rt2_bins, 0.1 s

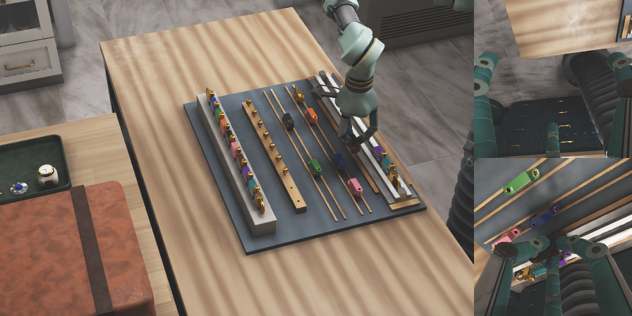R 445 -273 980, 1 0 -100, -99 -14 -1, 12, tips 0 -14 146, 11 7 146, -13 7 146. L 519 153 1175, 0 0 -100, 0 -100 0, 142, tips 0 82 147, 71 -41 147, -71 -41 147. Base. Camera 1487 592 2136, -46 -57 -67, -77 64 -2

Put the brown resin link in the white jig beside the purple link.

0 116 127 125 128 128 128 254 128 128 128 128 128 128 128 128 128 128 128 128 128 128 128 0 128 128 128 128 128 128 128 128 128 128 128 128
